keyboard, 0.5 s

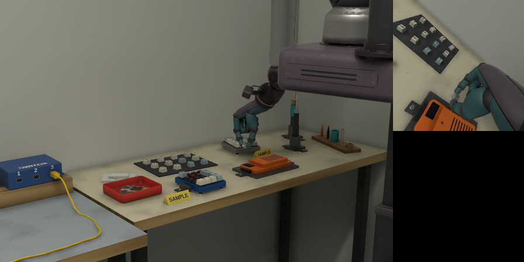R 140 415 1569, 0 100 1, -66 -1 75, 4, tips 15 33 124, 16 60 125, 6 44 67, -10 42 59, -22 41 53. Base. Camera 1311, 0 24 97, 100 0 0

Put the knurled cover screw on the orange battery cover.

> d22 r5 s15 q33 x4
